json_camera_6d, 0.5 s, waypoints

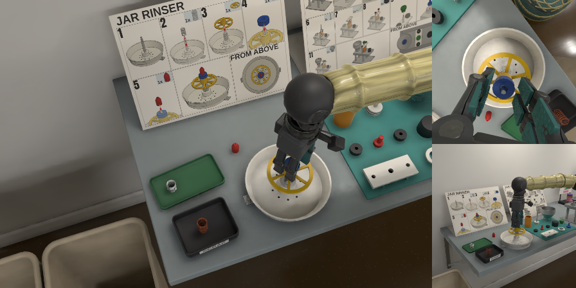R 165 39 949, 3 50 86, -64 67 -37, 42. Camera 975, -3 -50 -86
{"arm": {"position": [0.165, 0.039, 0.949], "rotation": [0.767, 0.543, -0.341, -0.641, 0.671, -0.372], "gripper": 0.042}}

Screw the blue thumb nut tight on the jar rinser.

{"arm": {"position": [0.165, 0.039, 0.949], "rotation": [0.598, 0.684, -0.417, -0.801, 0.528, -0.283], "gripper": 0.026}}
